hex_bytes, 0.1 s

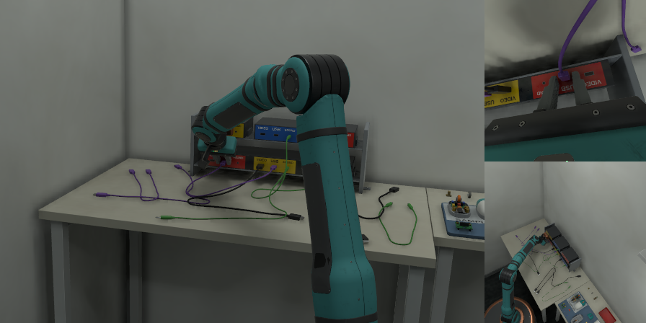R -40 494 1922, 17 65 74, -97 0 23, 25. Camera 565, 1 25 97, 100 -4 0

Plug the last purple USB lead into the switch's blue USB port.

7FB7FE7D78007ED7FEBAE
